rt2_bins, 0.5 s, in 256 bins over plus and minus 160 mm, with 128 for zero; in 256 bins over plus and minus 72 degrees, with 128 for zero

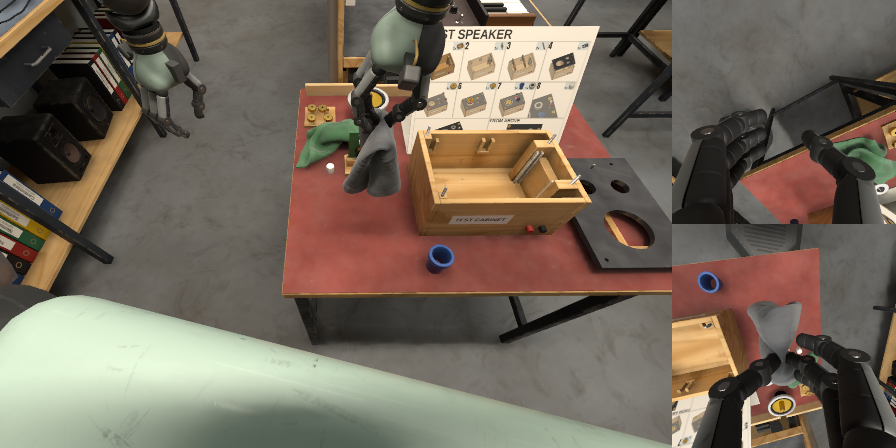R 514 36 1103, -2 15 -99, -17 97 15, 3, tips 0 -13 144, 23 22 146, 0 8 147, -23 18 146. L 549 439 999, 0 1 -100, 94 -35 -1, 40, tips 0 30 145, 23 -28 146, 0 -28 146, -23 -28 147. Base. Camera 123 18 1403, 52 12 -85, 23 -97 0

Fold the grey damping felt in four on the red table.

0 104 184 105 143 131 128 255 128 128 128 128 128 128 128 128 128 128 128 128 128 133 129 128 128 128 174 128 128 128 128 128 128 128 128 128 128 128 128 128 128 128
